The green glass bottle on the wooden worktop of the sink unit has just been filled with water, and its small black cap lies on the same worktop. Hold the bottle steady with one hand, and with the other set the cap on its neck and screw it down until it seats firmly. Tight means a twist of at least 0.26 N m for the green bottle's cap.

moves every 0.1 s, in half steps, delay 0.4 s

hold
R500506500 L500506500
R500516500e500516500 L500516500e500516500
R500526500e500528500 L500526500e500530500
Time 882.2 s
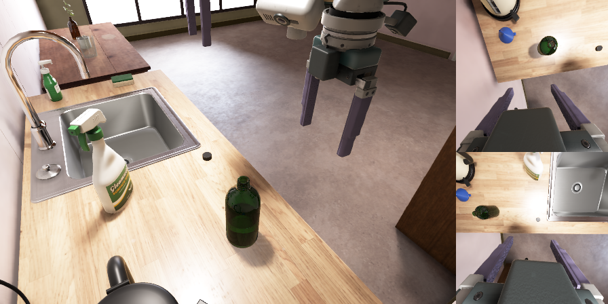C539 R485546410500600500458500591080e484502463 L538565342500600500458500591080e593512337

R500526500e500528500 L500526500e500530500
R500514500e500516500 L500516500e498516500
hold
L500500500
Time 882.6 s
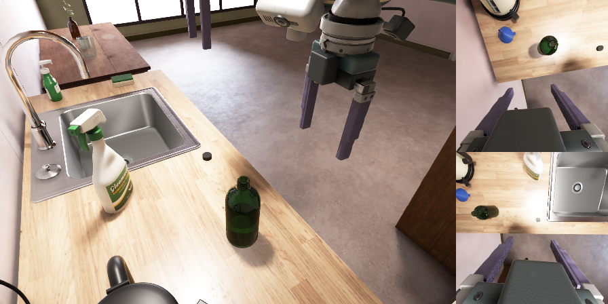C539 R485549410500600500458500591080e484503463 L538567342500600500458500591080e593513337

hold
hold
R500512500500498500472 L498506502498500504500
R500526502500494500500e497504512 L496514504497502510500
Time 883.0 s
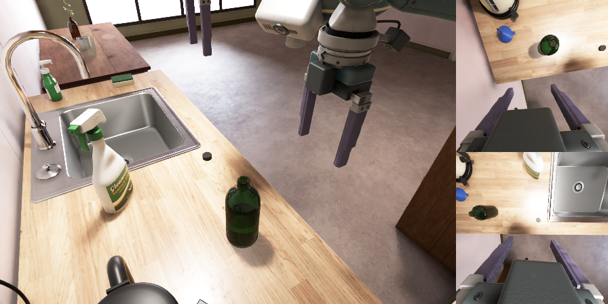C539 R485551410500600500458500591080e484507463 L538570342500600500458500591080e593517337

R499550508500490500500e492514517 L493528507494502517500
R499568512500488500500e492526519 L491538509491504523500e522476504
R499588512500484500500 L487548513488504531500e541466511
R498602514500480500500 L484554514488506537500e543468513
R498604516500478500500 L486552517488506539500e533468514
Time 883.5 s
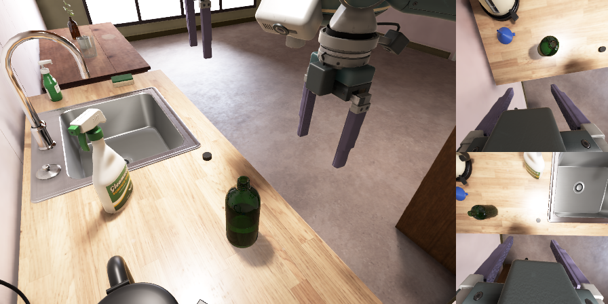C539 R485554410500600500456500590079e484508464 L538571343497600499458500591080e595517337

R498606516500478500500 L484554518488506539500e519482506
R496602514500480500500 L484552518488506537500
R496600514500480500500 L484548518488506537500
R496598516498482500500 L484548518486506537500
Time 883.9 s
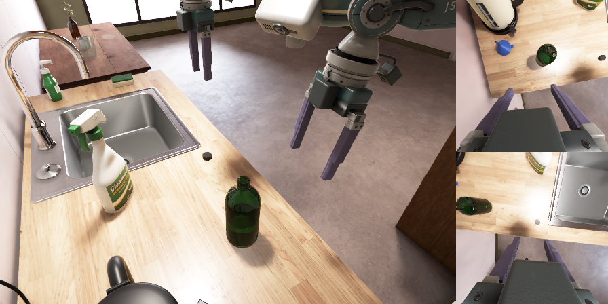C539 R484570413500600500447500585052e483515468 L535580345478597491461499592080e602511339

R498598516498480500500 L484546516486506537500
R496598514500480502500 L484546516486506537500
R498602514500480502500 L484548516486508537500
R498598514500482502500 L484546516488506537500
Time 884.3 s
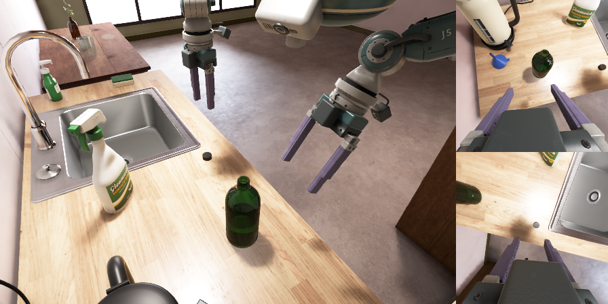C539 R484591416500600501435500576052e484525470 L533591348454587484465498594080e604510340

R498588514500482500500 L486538517488506533500
R497568508498486500500 L490528513491504527500
R497546506500490500500 L493518509494504517500
R500524502 L496510504497502510500
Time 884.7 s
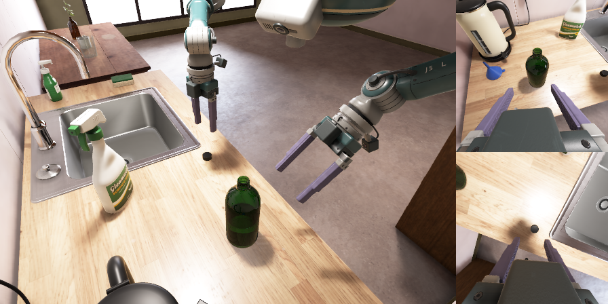C539 R483612419500600500425500566052e487535471 L530601352433571479469499595080e603521340

hold
R500502500
hold
hold
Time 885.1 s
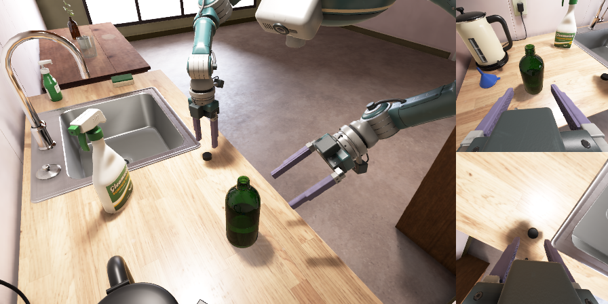C539 R483626421500600500419500558052e491541469 L528608355420556477472500596080e602532343

R500508500
R500520502
R500534502
R498542502
R500540500
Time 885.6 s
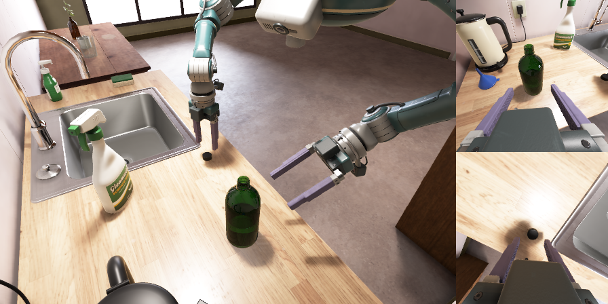C539 R483628421500600501418500558052e492542469 L528608355419555477473500596080e602533344

R500534500498500502488
R500524500
R500518500
R498508498500500500500
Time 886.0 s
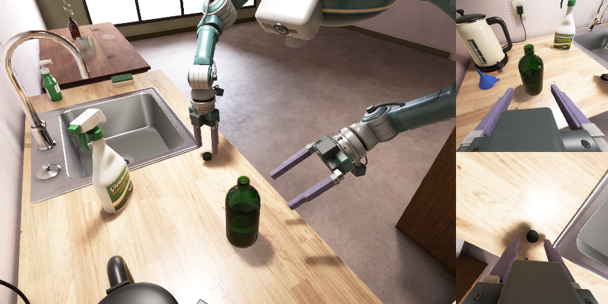C539 R483634421501600501418500558052e495545467 L528608355419555477473500596080e602533344

hold
hold
R500500500500500500460
hold
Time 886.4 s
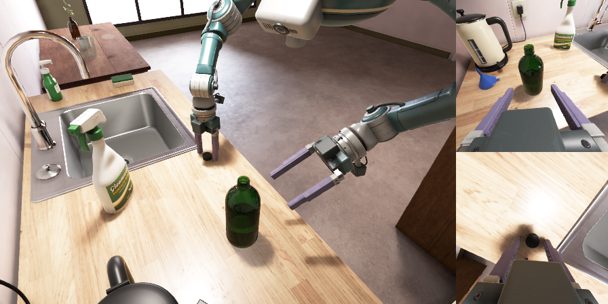C539 R483639421500600500418500558052e498547464 L528608355419555477473500596080e602533344

hold
hold
hold
hold
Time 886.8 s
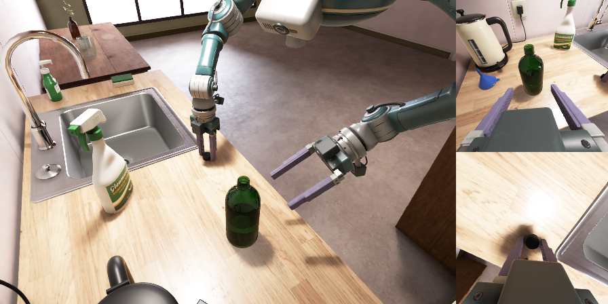C539 R483639421500600500418500558031e498547464 L528608355419555477473500596080e602533344

R500488500 L492504499
R500474500 L482508496
R496450496 L469512492
R495430487 L461516492
R491410475 L455518489
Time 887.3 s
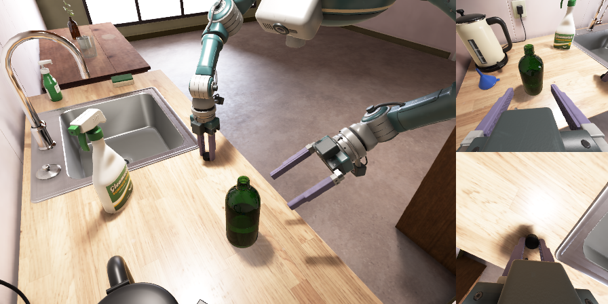C539 R483639421500600500418500558029e498547464 L528608355419555477473500596080e602533344

R488402466 L455520489
R485396456 L453520487
R483396452 L453518487
R484396450 L457516487
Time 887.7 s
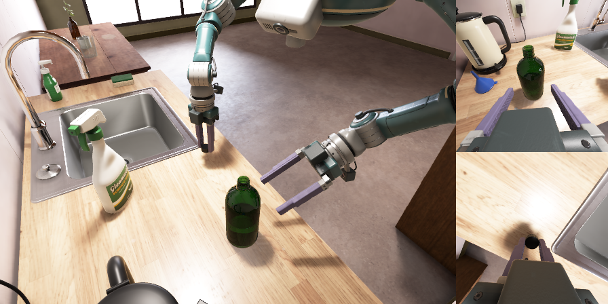C539 R482628419500600500418500558029e493543467 L521611353419554477473500596080e599536344

R483398452 L463514490
R485404454 L469512492
R487414458 L473510493
R489436469 L481508494
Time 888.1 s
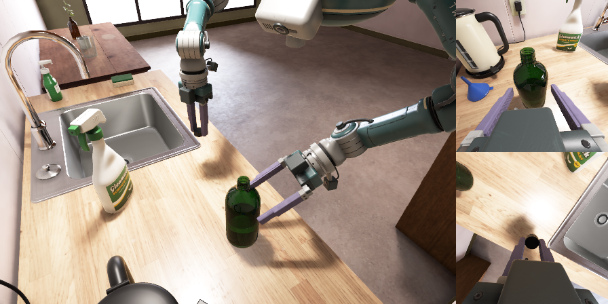C539 R479607410500600500418500558029e489533464 L511615350419554477473500596080e594542346

R492458481 L488506497
R497480492 L494504499
R498494496
hold
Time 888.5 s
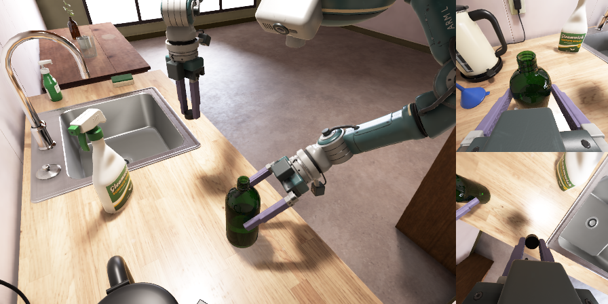C539 R476588402500600500418500558029e489522456 L505618349419555477473500596080e590545347

L502500500500500500460
L502500500500500500460
L500500500500500500460
L500500500500500500460
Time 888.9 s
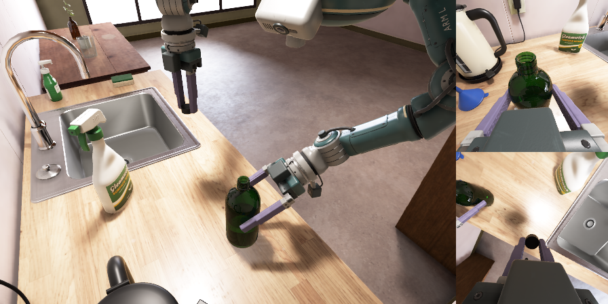C539 R476584400500600500418500558029e491519453 L504618348419555477473500596080e589546348

L500500500500500500490
L500500500500500500490
L500500500500500500490
hold
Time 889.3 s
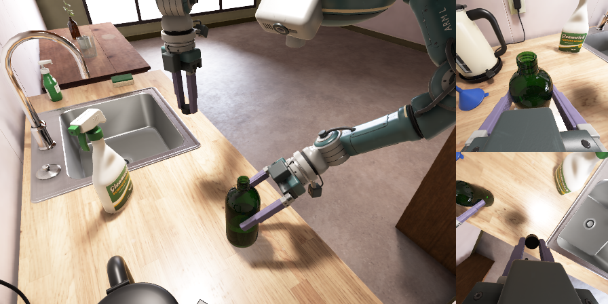C539 R475584400500600500418500558029e491519453 L504618348419555477473500596073e589546348

hold
hold
hold
hold
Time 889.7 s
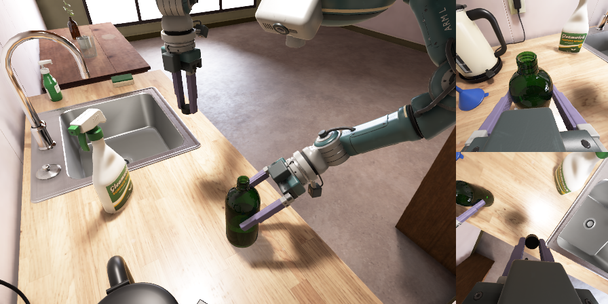C539 R475584400500600500418500558029e491519453 L504618348419555477473500596073e589546348

L500496500
L500490500
L498480502500502500500
L491472507500504502500
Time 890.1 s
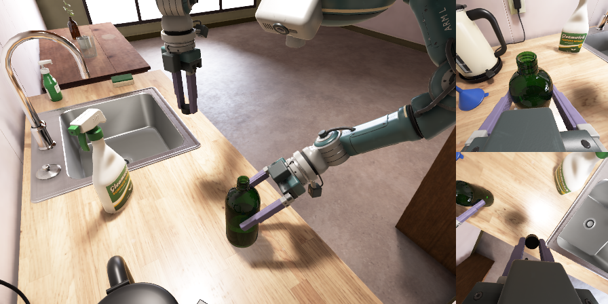C539 R475584400500600500418500558029e491519453 L504618348419555477473500596073e589546348

L483472524500508502500
L473474543500512502500
L461482562500514500500e470508503
L451488577500518502500e459518509
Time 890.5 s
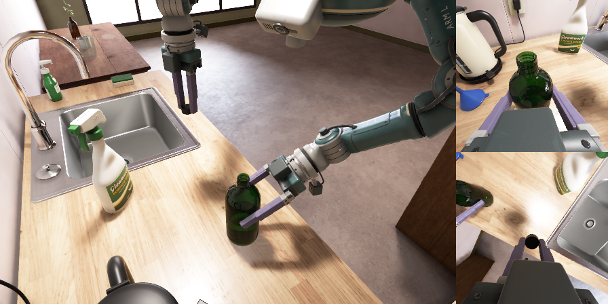C539 R475584400500600500418500558029e491519453 L504616349420555478473500596073e589545347

L444494588500520502500e452524517
L445498590500522500500e449526520
L443498592500522500500e445524524
L445496590500520500500e445522528
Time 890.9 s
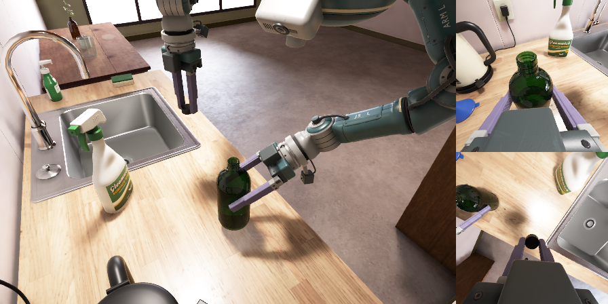C539 R476584400500600500418500558029e491519453 L498612358418555485481500598073e587545347

L445496590500520502500e442520532
L445498590500520500500
L453498581500520500500
L458496570500516500500
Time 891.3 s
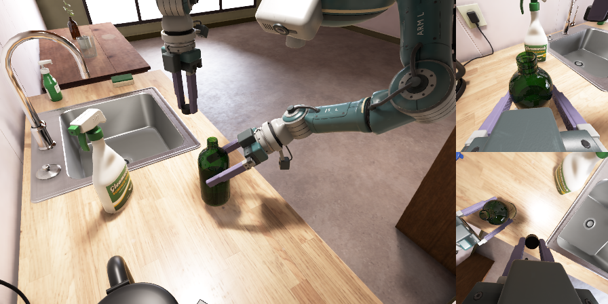C539 R476584400500600500418500558029e491519453 L486612377416555497496500600073e576550350

L472496549500512500500
L480496532
L490498513500504500500
hold
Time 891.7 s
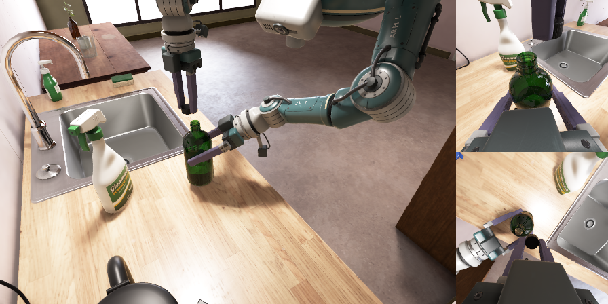C539 R475584400500600500418500558029e491519453 L475612394417555508510500600073e564553357

hold
hold
hold
R500502500
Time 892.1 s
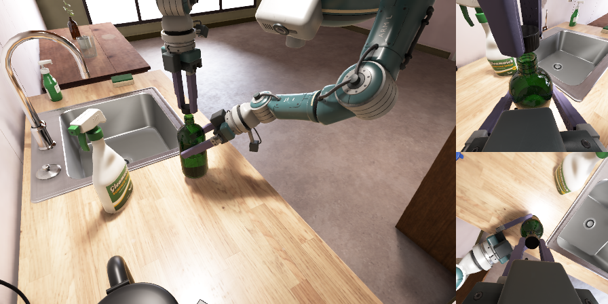C539 R475584400500600500418500558029e491519453 L472612400417555512514500599073e559554361

R500504500
R498508500
R498510500
R500512498
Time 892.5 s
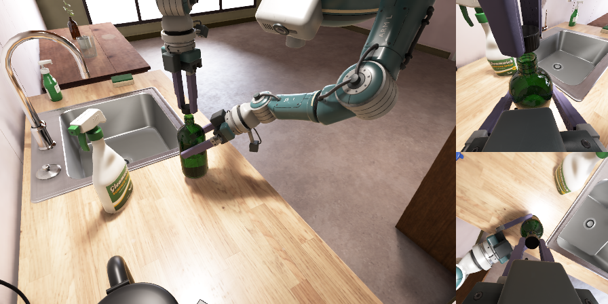C539 R475584400500600500418500558029e491519453 L472612400417555512514500599073e559554361

R500512498
R500512500
R500510500
R500510500
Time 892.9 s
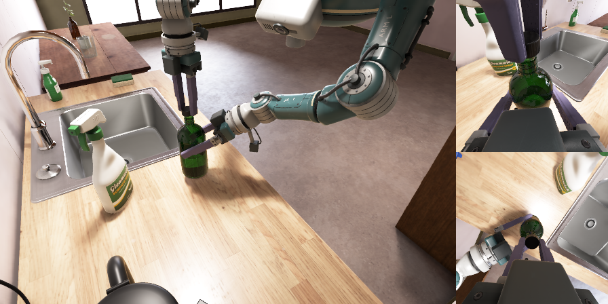C539 R475586400500600500418500558029e491520453 L472612400417555512514500599073e559554361

R498512500
R498512500
R498510500
R500498500
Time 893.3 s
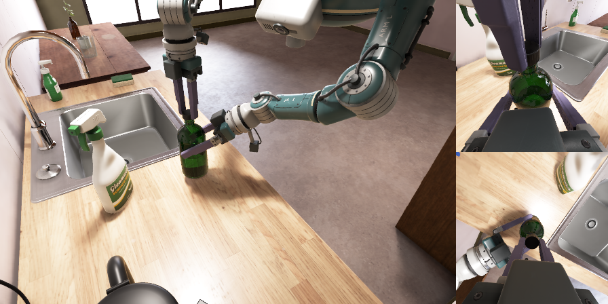C539 R476588400500600500418500558029e491521453 L472612400417555512514500599073e559554361

hold
hold
hold
R498500500
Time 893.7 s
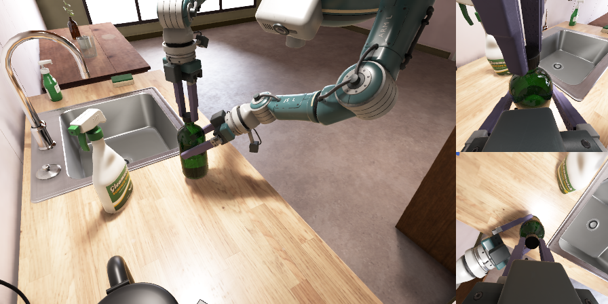C539 R476590400501600500418501558029e492522452 L472613400417555512514500599073e559554361

hold
R498500500500510500500
R498502500502532500500
R500502500502560502500
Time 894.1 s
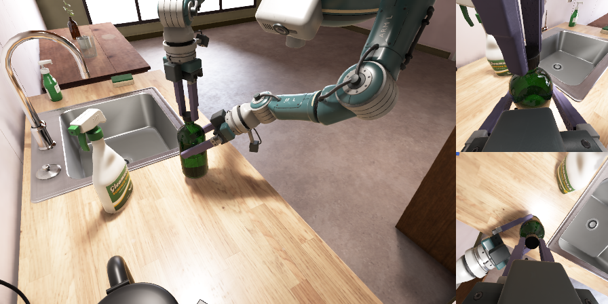C539 R476590400500600500418500558029e491522452 L472612400417555512514500599073e559554361

R500502500500586502500
R498502500500602500500
R498502500500610500500
R498502500502614500500
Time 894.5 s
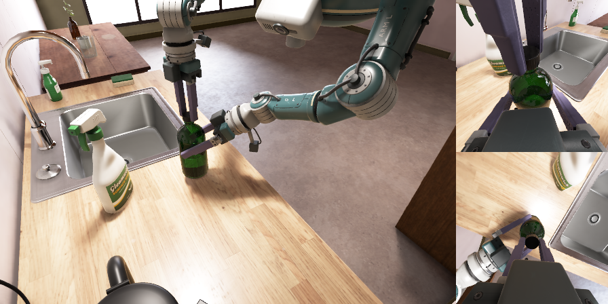C539 R476590400501600500427500569029e492522452 L472612400417555512514500599073e559554361

R500504502502614500500
R498502502502614502500
R498502502502614502500
R498502502500614500500
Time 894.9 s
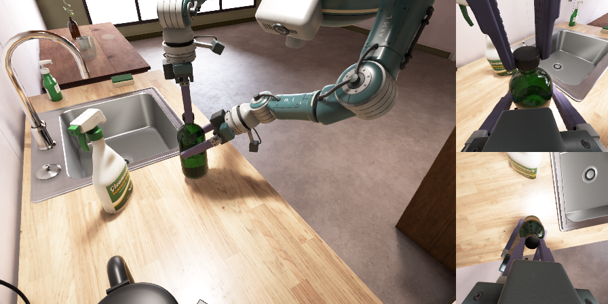C539 R476590399500600500490500599029e492523452 L472612400417555512514500599073e559554361

R500502502500612500500
R500502502502614500500
R500502502502612500500
R500502502502612500500
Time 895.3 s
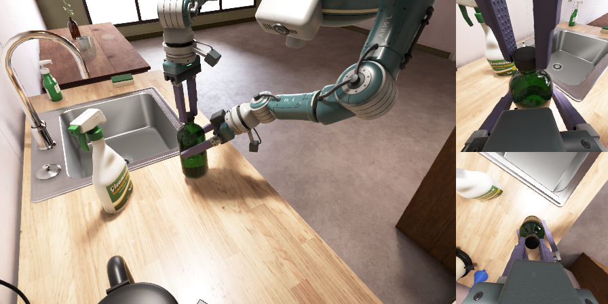C539 R476590399500600500564500577029e492523452 L472612400417555512515500599073e559554361

R500502502502614500500
R500502502502614500500
R500504500500612500500
R500502500500612500500
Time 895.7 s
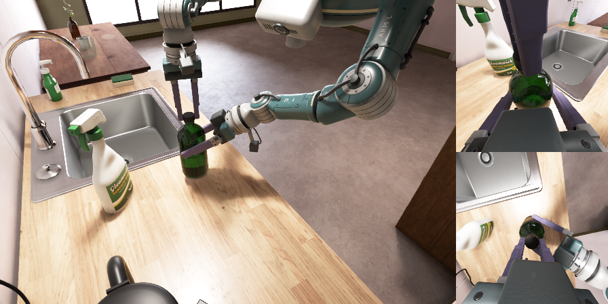C539 R475590399500600500600500509029e492524452 L472612400417555512515501599073e559554361

R500502502500612500500
R500502502502612500500
R502502500502610500500
R502502500500606500500
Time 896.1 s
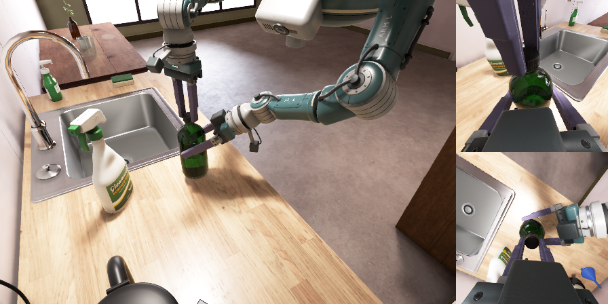C539 R475590399500600500576500435029e492524452 L472612400417555512515501599073e559554361

R502502500500592500500
R500504502500576500500
R500502500502558500500
R500502500502544500500
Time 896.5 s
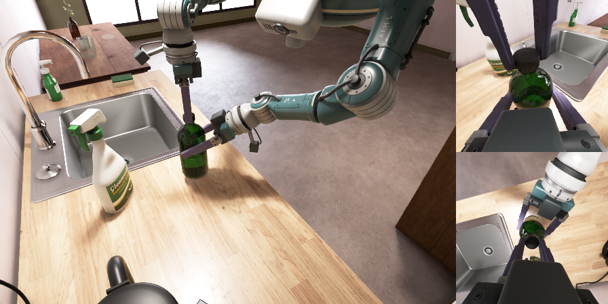C539 R475590399500600500509500400029e493525452 L472612400417554512514500599073e560554361

R500502500500532500500
R502504500500526500500
R500504500500522500500
R500502500502518500500
